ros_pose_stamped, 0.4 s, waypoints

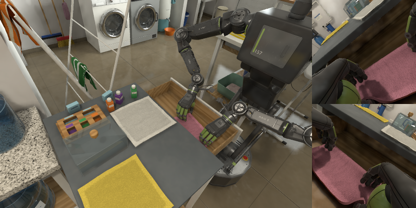R 388 -151 752, 9 24 -97, 98 14 12, 47, tips 15 14 124, 22 75 126, 5 76 126, -14 80 123, -29 77 110. L 416 10 754, 19 -7 -98, -97 13 -20, 46, tips 14 -13 125, 21 -74 126, 5 -75 126, -14 -79 122, -28 -78 111. Base. Camera 982 231 1495, -48 -53 -70, -78 62 6
right_pose: {position: {x: 0.3881, y: -0.1505, z: 0.7522}, orientation: {x: -0.645, y: -0.754, z: -0.119, w: 0.045}}
right_gripper: {position: 0.0469}
right_thumb: {thumb_x: 0.0146, thumb_y: 0.0136, thumb_z: 0.1244}
right_index: {index_x: 0.0217, index_y: 0.0749, index_z: 0.1262}
right_middle: {middle_x: 0.0050, middle_y: 0.0761, middle_z: 0.1257}
right_ring: {ring_x: -0.0136, ring_y: 0.0803, ring_z: 0.1230}
right_little: {little_x: -0.0290, little_y: 0.0771, little_z: 0.1101}
left_pose: {position: {x: 0.4161, y: 0.0098, z: 0.7544}, orientation: {x: -0.655, y: 0.749, z: -0.091, w: 0.049}}
left_gripper: {position: 0.0464}
left_thumb: {thumb_x: 0.0143, thumb_y: -0.0132, thumb_z: 0.1247}
left_index: {index_x: 0.0207, index_y: -0.0743, index_z: 0.1256}
left_middle: {middle_x: 0.0051, middle_y: -0.0748, middle_z: 0.1258}
left_ring: {ring_x: -0.0139, ring_y: -0.0785, ring_z: 0.1225}
left_little: {little_x: -0.0281, little_y: -0.0778, little_z: 0.1105}
base: {forward: 0.0000, left: 0.0000, turn_left: 0.000}

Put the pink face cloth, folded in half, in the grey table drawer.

right_pose: {position: {x: 0.3962, y: -0.1509, z: 0.7523}, orientation: {x: -0.645, y: -0.753, z: -0.118, w: 0.045}}
right_gripper: {position: 0.0521}
right_thumb: {thumb_x: 0.0149, thumb_y: 0.0130, thumb_z: 0.1243}
right_index: {index_x: 0.0210, index_y: 0.0801, index_z: 0.1255}
right_middle: {middle_x: 0.0038, middle_y: 0.0804, middle_z: 0.1251}
right_ring: {ring_x: -0.0129, ring_y: 0.0806, ring_z: 0.1216}
right_little: {little_x: -0.0278, little_y: 0.0827, little_z: 0.1088}
left_pose: {position: {x: 0.4244, y: 0.0100, z: 0.7546}, orientation: {x: -0.655, y: 0.748, z: -0.091, w: 0.050}}
left_gripper: {position: 0.0522}
left_thumb: {thumb_x: 0.0146, thumb_y: -0.0130, thumb_z: 0.1247}
left_index: {index_x: 0.0210, index_y: -0.0802, index_z: 0.1260}
left_middle: {middle_x: 0.0042, middle_y: -0.0804, middle_z: 0.1256}
left_ring: {ring_x: -0.0121, ring_y: -0.0811, ring_z: 0.1216}
left_little: {little_x: -0.0271, little_y: -0.0828, little_z: 0.1095}
base: {forward: -0.0001, left: 0.0000, turn_left: 0.000}
